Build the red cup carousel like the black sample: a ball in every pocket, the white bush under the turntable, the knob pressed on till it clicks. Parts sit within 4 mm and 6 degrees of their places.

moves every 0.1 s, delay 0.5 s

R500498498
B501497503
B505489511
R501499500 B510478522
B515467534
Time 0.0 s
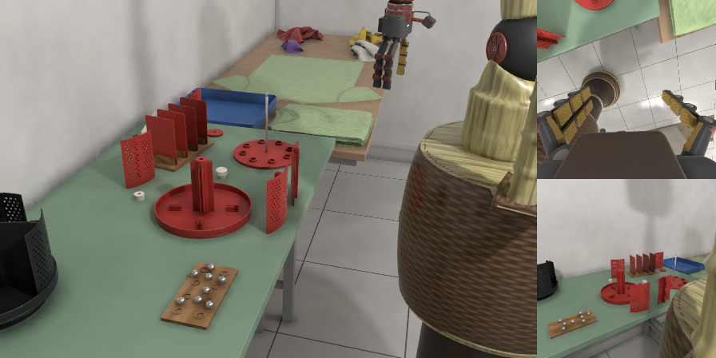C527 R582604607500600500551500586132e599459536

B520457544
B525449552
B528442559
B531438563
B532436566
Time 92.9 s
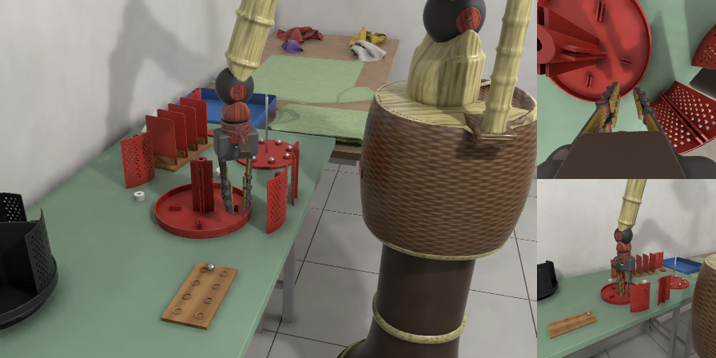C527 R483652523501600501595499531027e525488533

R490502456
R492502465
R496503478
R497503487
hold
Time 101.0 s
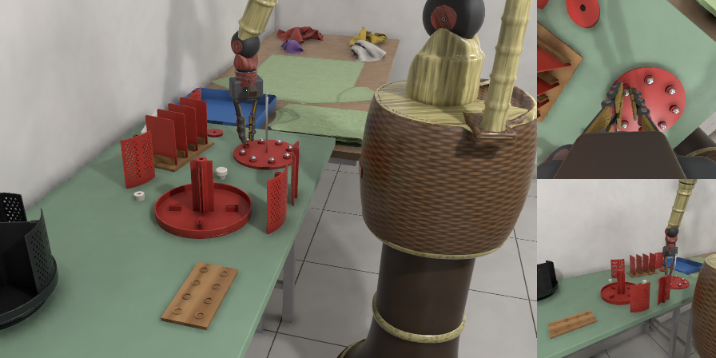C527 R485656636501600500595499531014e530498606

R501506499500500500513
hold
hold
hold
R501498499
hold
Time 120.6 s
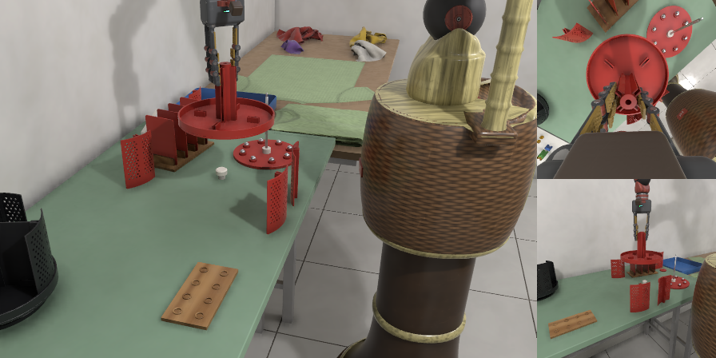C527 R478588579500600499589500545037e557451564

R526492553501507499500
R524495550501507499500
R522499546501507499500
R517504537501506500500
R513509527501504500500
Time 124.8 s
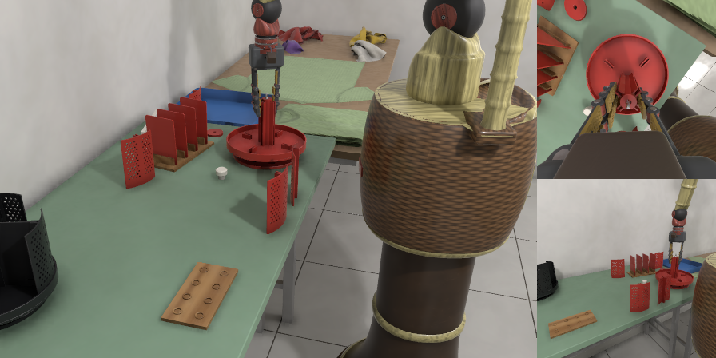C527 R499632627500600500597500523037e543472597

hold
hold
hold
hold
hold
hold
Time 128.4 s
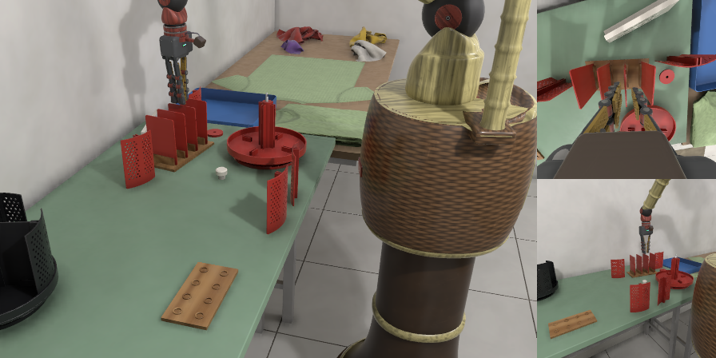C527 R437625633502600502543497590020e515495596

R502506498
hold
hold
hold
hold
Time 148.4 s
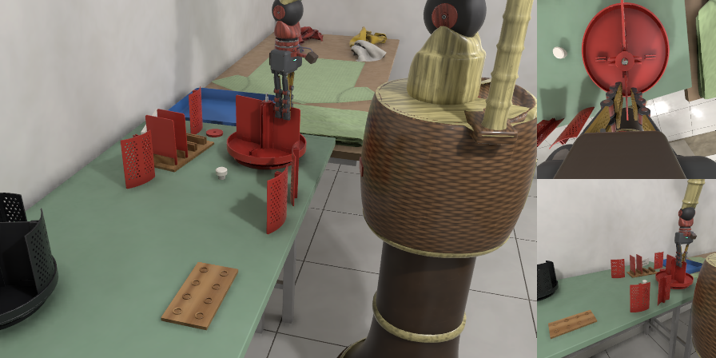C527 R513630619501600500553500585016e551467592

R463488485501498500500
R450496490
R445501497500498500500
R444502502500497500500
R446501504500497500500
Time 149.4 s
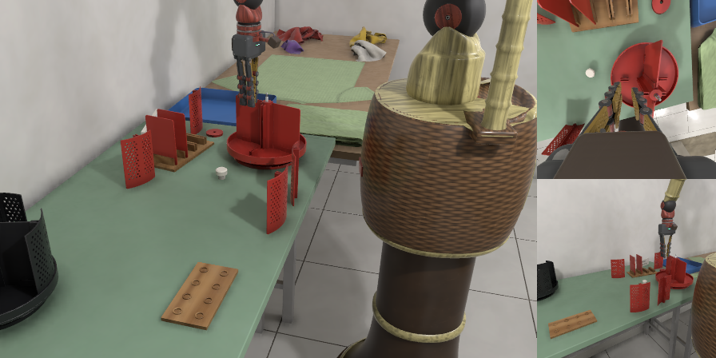C527 R480619615502600501549498587020e541468586

R446502505
R449503505501498501500
R455504504501498501500
R462504504
R473504503500499501500
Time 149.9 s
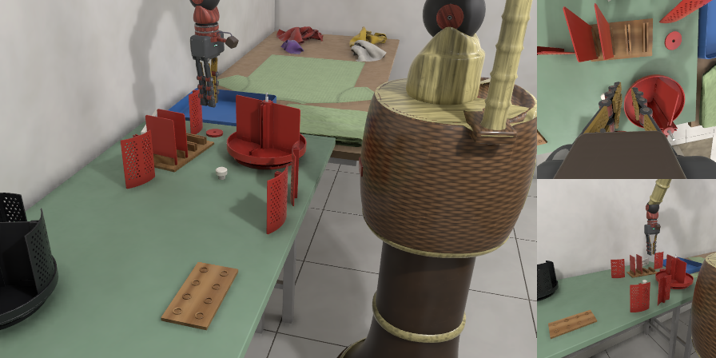C527 R455621618502600502546497589020e525480588

R484504501
R493502500
R499500499
hold
hold
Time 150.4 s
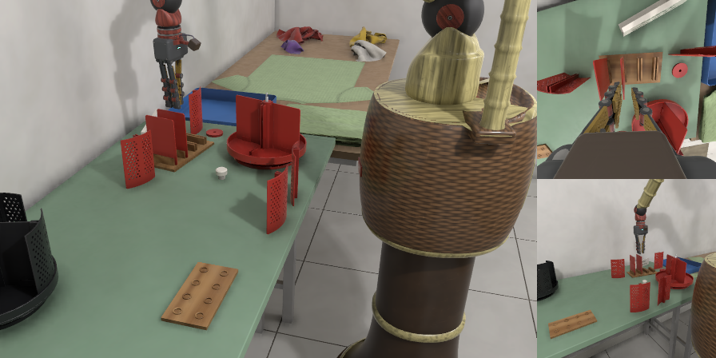C527 R433624620503600502543497590020e514494589

hold
R501504499
R501510499
R502518498
R501522498501500500480
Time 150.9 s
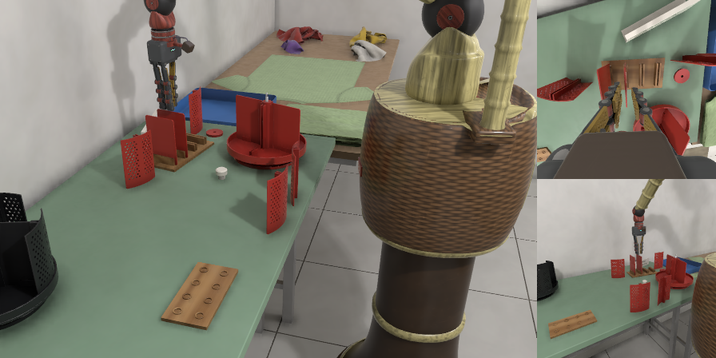C527 R431625621502600502543497590020e512496589

R502521498
R501514499
R502506500500500501500
hold
hold
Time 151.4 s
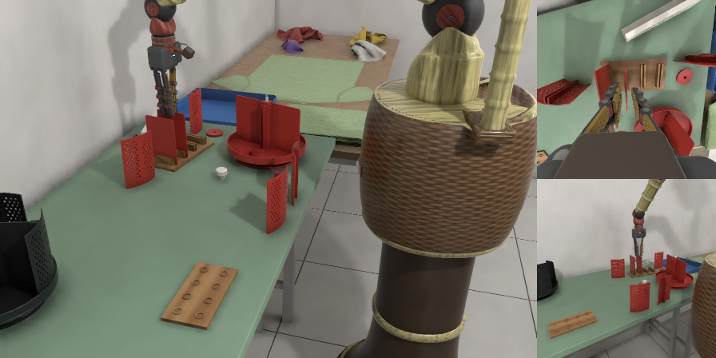C527 R431633620502600503543497590020e510500590

hold
hold
hold
hold
hold
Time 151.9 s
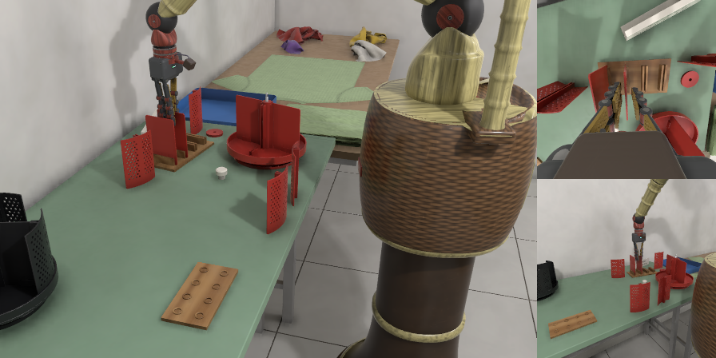C527 R431636621501600503543497590020e510502590

hold
hold
R501497498
hold
hold
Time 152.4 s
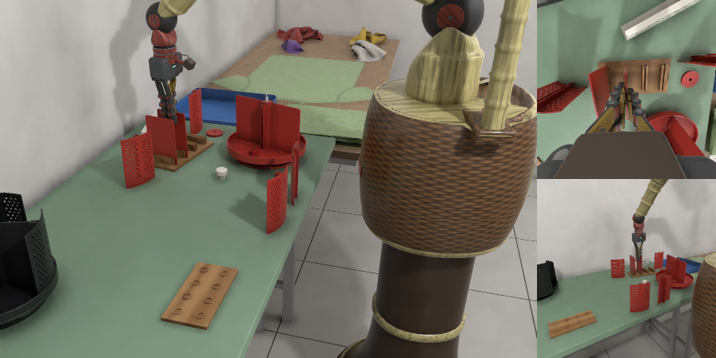C527 R431636621502600503543497590002e510502590

R502498499
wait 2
R501492499
R501485498500499500500
R501473498500498500500
R503465498500496500500
R504455500500490500500
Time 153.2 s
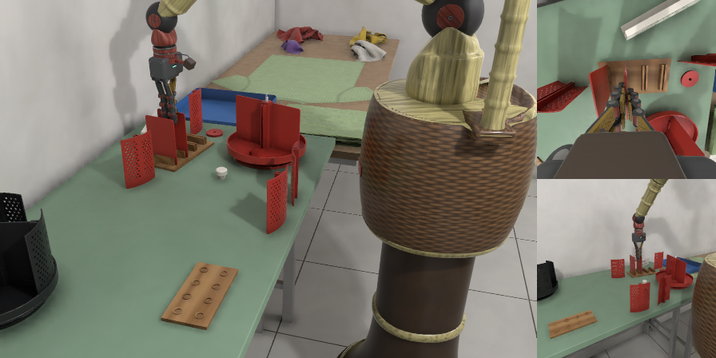C527 R431636621501600503543497590002e510502590

R507451501500484500500
R511449502500480500500
R516449504499480500500
R524453507499480499500
R531458510499480499500
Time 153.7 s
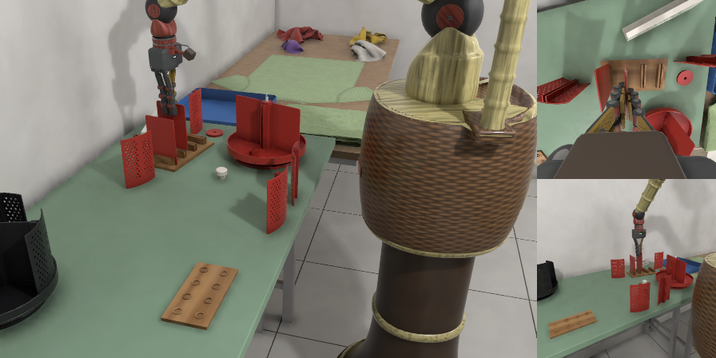C527 R432625620501600503539497592002e514494589

R538466512500479499500
R542472513500479499500
R546479515500480499500
R548485515500480499500
R550491516500480499500
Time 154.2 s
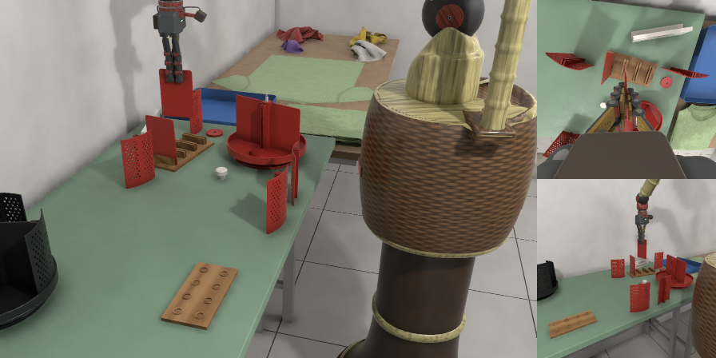C527 R439602623500600502507498600002e526477587

R549493516500479499500
R550495515499480499500
R550496515500480499500
R551496514500480499500
R551496513500479499500
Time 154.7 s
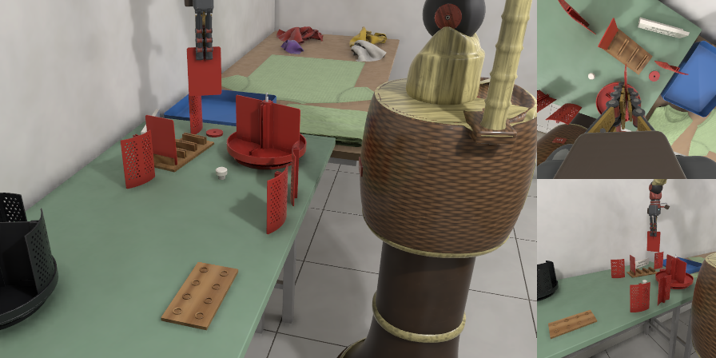C527 R461591630499600502472498596002e542464588

R550497511500480499500
R549497509500481499500
R544497503500483499500
R537500496500485499500
R525506493501488499500
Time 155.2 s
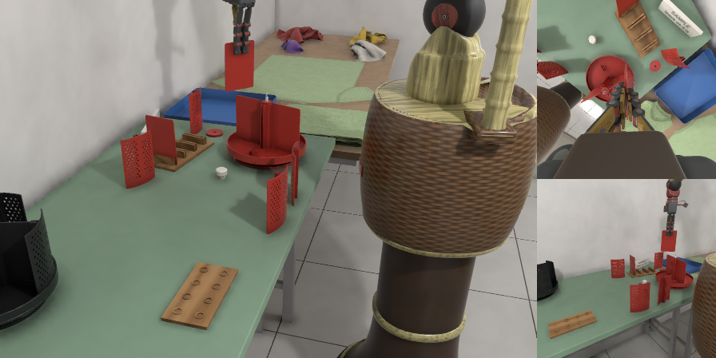C527 R485589638499600500440499580002e557457589

R515512494501492499500
R506513496500496499500
R502510498
R501504500
hold
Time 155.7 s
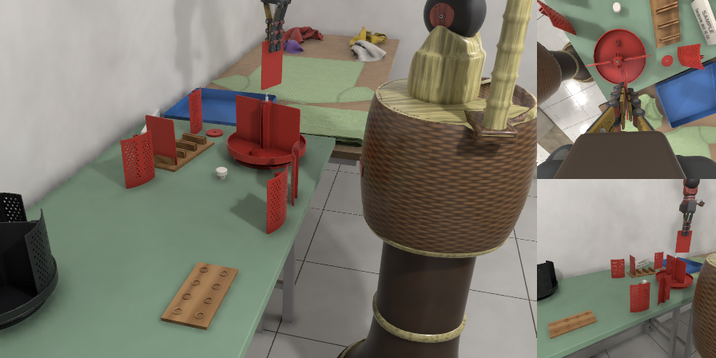C527 R507590641499600500419499559002e567453587

hold
hold
hold
R500499499
R500500499500499499500
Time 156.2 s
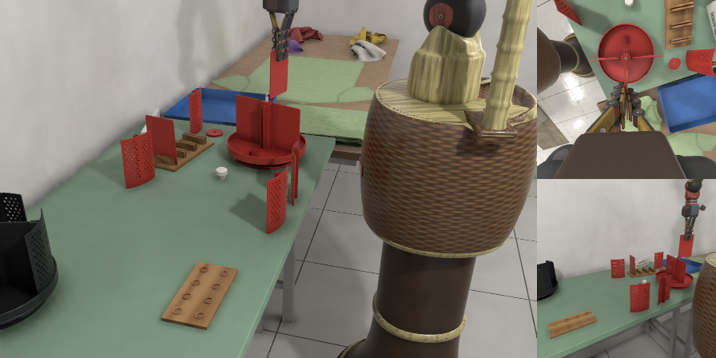C527 R509595640500600500416500554002e566454588

hold
R501499498
hold
hold
R501498499
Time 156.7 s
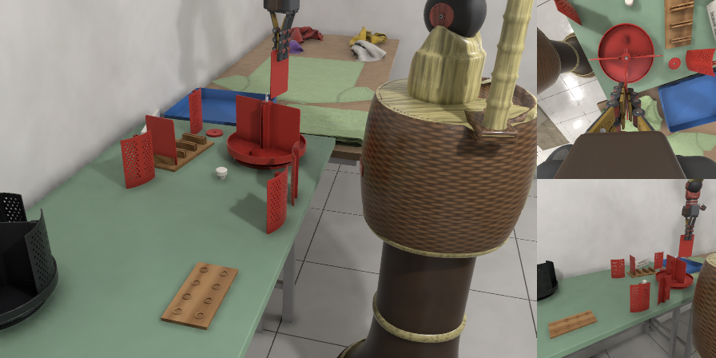C527 R509595640500600500416500554002e566455589

hold
R500499499
hold
R501499498
hold
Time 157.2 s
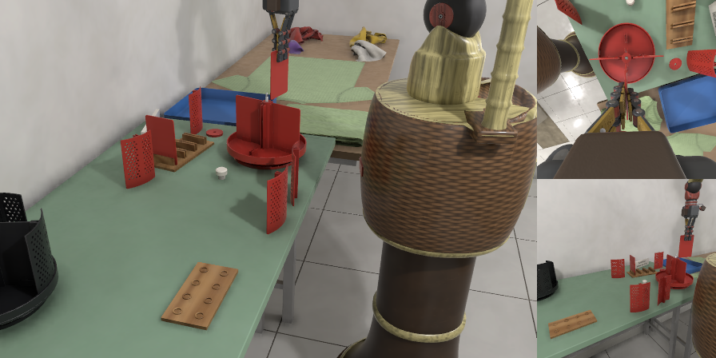C527 R509595640501600500415501553002e565455589

hold
hold
R501499499
hold
R501499499
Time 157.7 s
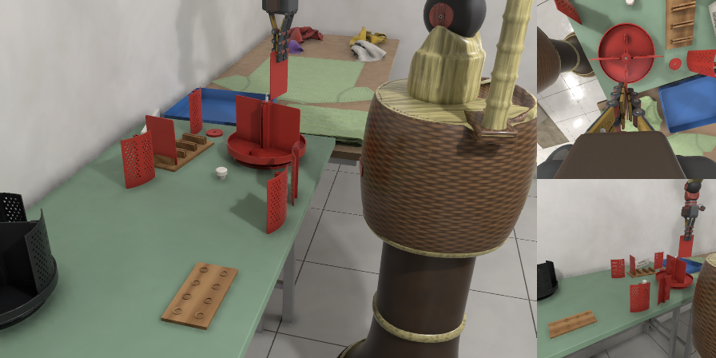C527 R508596640501600500415501553002e565455589

hold
hold
R501501499
R501504499
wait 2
R502501498500500500500
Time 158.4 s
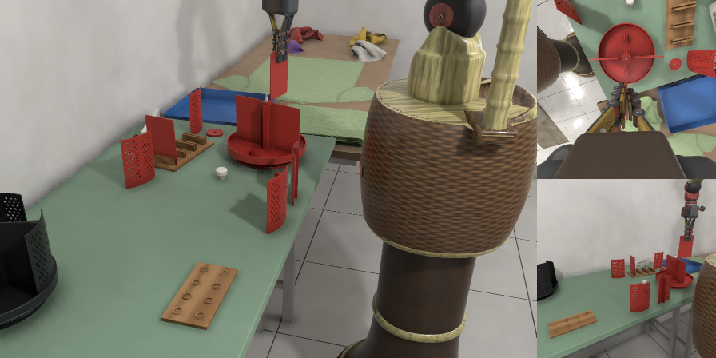C527 R508596640501600500415501553002e565455589

hold
hold
R502497498
R502494498
R501494499
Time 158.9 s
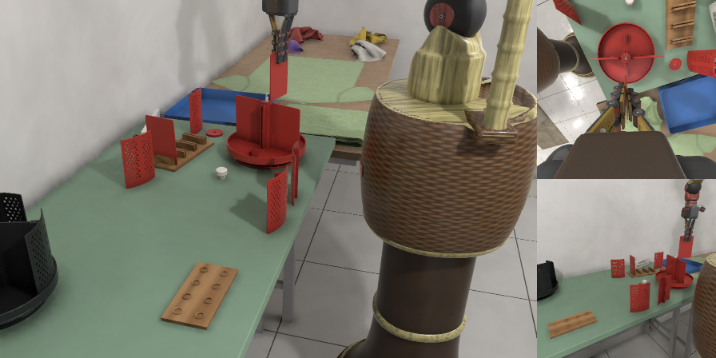C527 R508597640500600500416500554002e565455589

R501495499
hold
hold
hold
R501499499
R501500500
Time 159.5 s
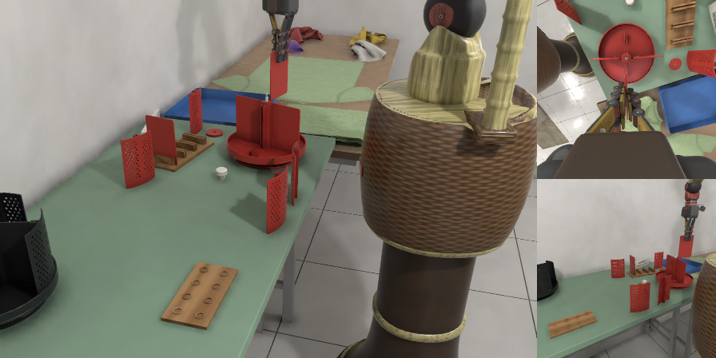C527 R508596640501600500415501553002e565455589

hold
hold
hold
R501499498
hold
hold
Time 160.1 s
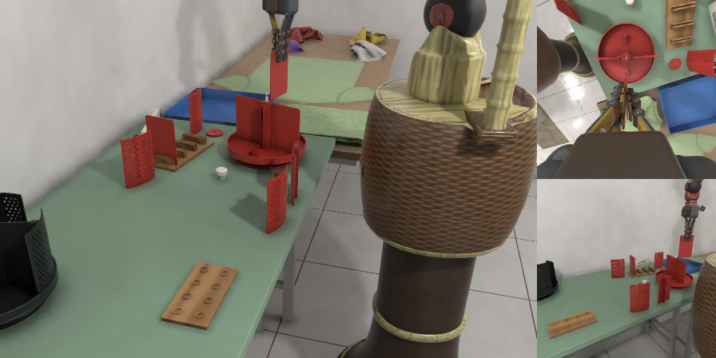C527 R508596640501600500415501553002e565455589

hold
R500501499
R500503499
R501503499
hold
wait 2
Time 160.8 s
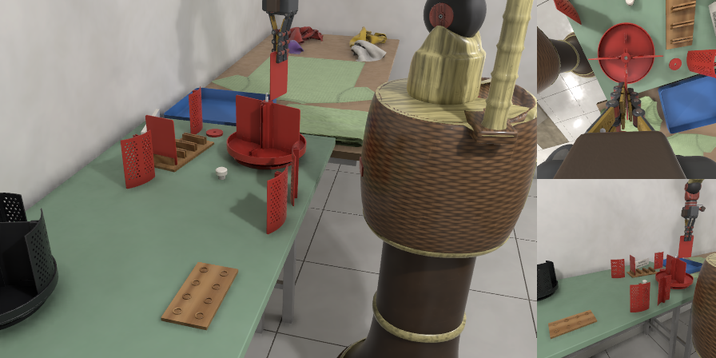C527 R508596640500600500416501553002e565455589

R501503498
R501509499
R501518499
R501526499
R501536499
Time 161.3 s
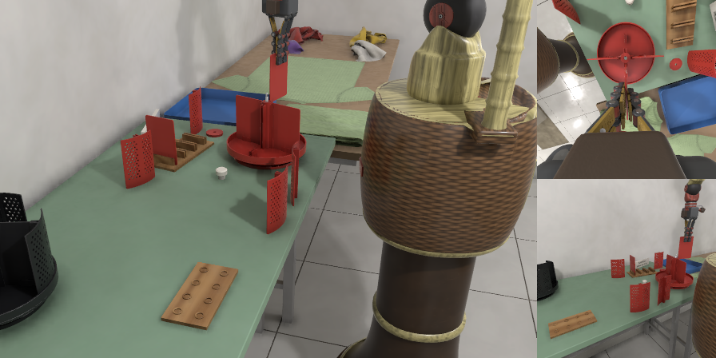C527 R508597640501600500416501553002e564456590

R501542499
R501540499
R502534498
R502524498
R502516498
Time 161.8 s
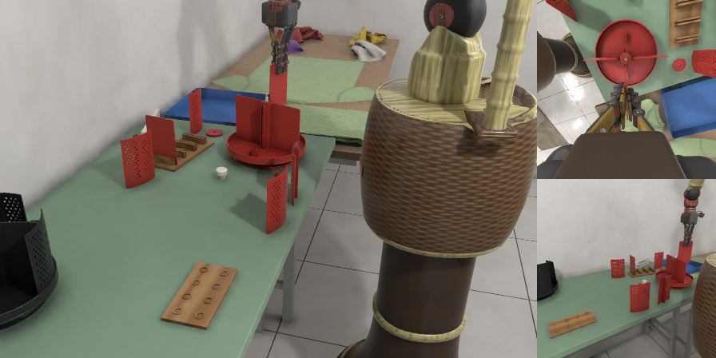C527 R508609640501600499416501553002e559461594

R501507499
hold
hold
hold
R501499500
